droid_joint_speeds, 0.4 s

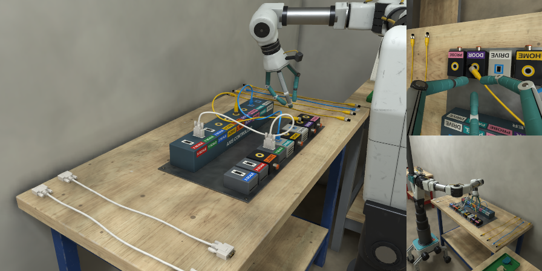R joints 96 75 -96 94 -107 108 135, 423 -534 121, -22 -37 -90, 43 79 -43, 24, tips 0 -19 200, 16 9 199, -16 9 199. Torso joints 373. Base. Camera -21 609 532, 53 -74 -41, -82 -58 0

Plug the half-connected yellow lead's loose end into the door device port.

[0.28, -0.37, -0.64, -0.30, 0.18, 0.02, 0.32, 0.86, 0.000, 0.000, 0.000, 0.000, 0.000, 0.000, 0.000, 0.000, 0.000, -0.007, 0.000, 0.000, 0.000]
